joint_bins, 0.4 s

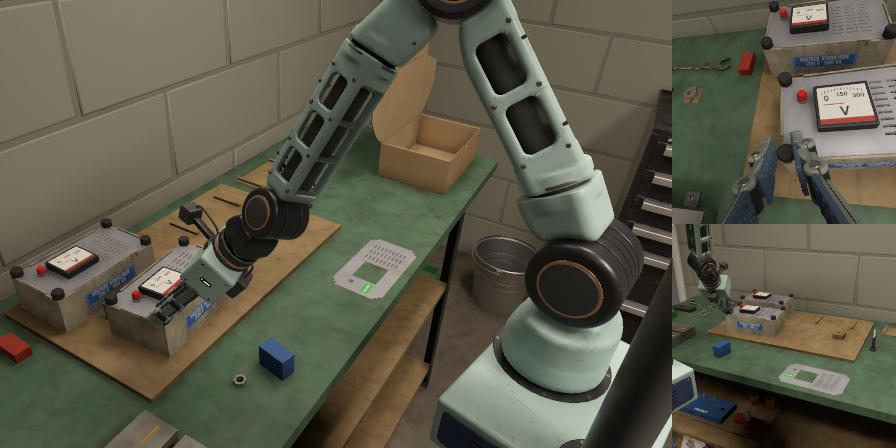R joints -3 32 29 126 31 -19 140, 527 270 110, 57 33 -75, 49 -87 -1, 19. Torso joints 398. Base. Camera -85 584 691, 55 -64 -53, -74 -67 5

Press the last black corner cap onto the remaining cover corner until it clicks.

129 125 129 129 129 130 128 0 128 128 128 128
